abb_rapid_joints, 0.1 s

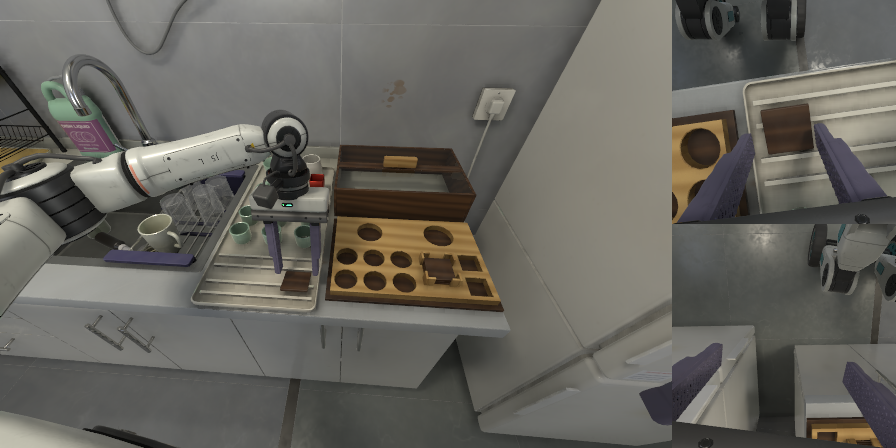R joints 6 109 19 135 121 -93 48, 270 -320 1000, 0 0 -100, 0 100 0, 128. L joints 78 37 -77 93 -87 101 -114, 438 169 852, -21 -5 -98, -17 99 -1, 64. Torso joints 301. Base. Camera 150 20 1274, 70 17 -69, 23 -97 0
T_ROB_R: MoveAbsJ [5.9,109.1,18.7,135.4,120.8,-92.7,48.4], vmax, fine, tool0;
T_ROB_R: g_MoveTo 128.0;
T_ROB_L: MoveAbsJ [78.0,37.2,-76.9,93.3,-87.5,101.0,-114.2], vmax, fine, tool0;
T_ROB_L: g_MoveTo 63.9;
Set_torso [300.7];
Set_base [0.0,0.0,0.0];

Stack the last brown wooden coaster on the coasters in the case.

T_ROB_R: MoveAbsJ [5.8,109.2,18.7,135.4,120.8,-92.7,48.4], vmax, fine, tool0;
T_ROB_L: MoveAbsJ [77.7,37.2,-77.0,91.8,-86.7,101.8,-115.5], vmax, fine, tool0;
